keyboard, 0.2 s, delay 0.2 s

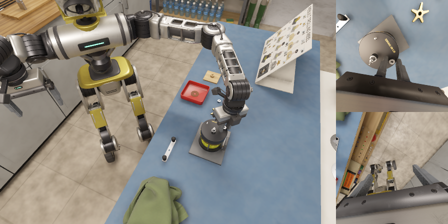R -408 484 397, 0 100 0, -93 0 -36, 110. L 207 673 435, 0 100 0, 94 0 33, 23. Base. Camera 793, -2 79 61, 100 2 0

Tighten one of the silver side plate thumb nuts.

L> q18 x1
